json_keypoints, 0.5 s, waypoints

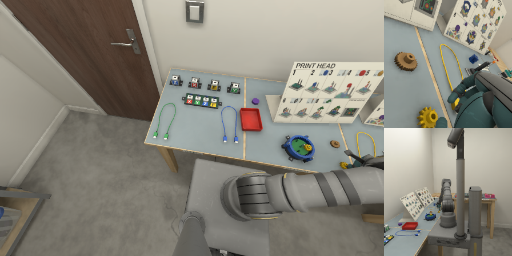R 293 -495 39, 3 -4 -100, 59 -81 5, 15, tips 14 20 90, 14 59 92, 5 37 62. Base. Camera 2 170 686, 46 9 -89, 19 -98 0
{"arm": {"points": [288.6, -489.4, 159.3, 282.2, -480.4, 38.5, 302.9, -508.9, 40.4], "thumb": [14.0, 20.1, 90.1], "index": [14.3, 59.1, 91.7], "middle": [5.3, 36.9, 62.0]}, "base": [0.0, 0.0, 0.000]}

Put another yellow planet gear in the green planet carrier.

{"arm": {"points": [289.8, -488.8, 128.9, 282.8, -480.6, 8.1, 303.3, -509.4, 10.1], "thumb": [13.7, 19.5, 90.1], "index": [14.3, 59.1, 91.6], "middle": [5.3, 36.9, 62.1]}, "base": [0.0, 0.1, 0.000]}
